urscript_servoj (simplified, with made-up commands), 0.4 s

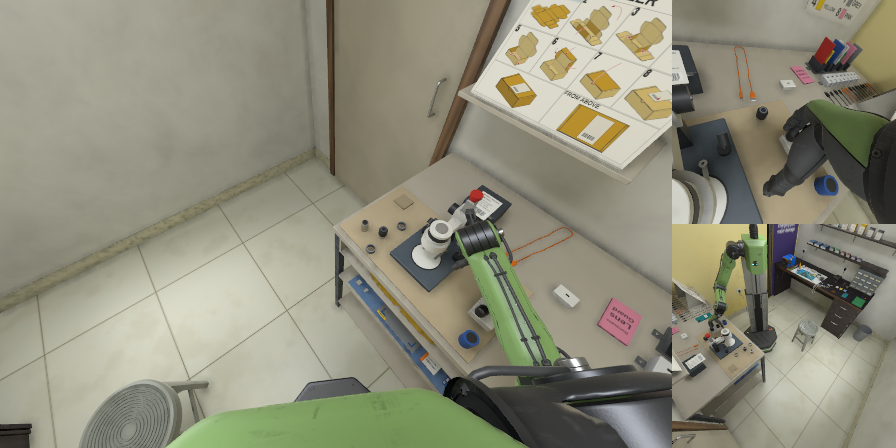R joints -1 31 103 -105 112, 395 -415 131, 18 7 -98, -33 -94 -13, 86, tips 15 -4 124, 21 98 125, 4 97 125, -12 98 122. Torso joints 897. Base. Camera 122 -8 801, 57 -6 -82, -11 -99 0
servoj([-0.0102, 0.5339, 1.7945, -1.8368, 1.9597])
rq_move(26)
set_thumb([0.015, -0.004, 0.124])
set_index([0.021, 0.098, 0.125])
set_middle([0.004, 0.097, 0.125])
set_ring([-0.012, 0.098, 0.122])
set_torso([0.897])
set_base([0.000, 0.000, 0.0000])

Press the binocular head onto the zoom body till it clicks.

servoj([-0.0583, 0.5596, 1.7619, -1.8952, 2.2231])
rq_move(24)
set_base([0.000, 0.000, -0.0001])
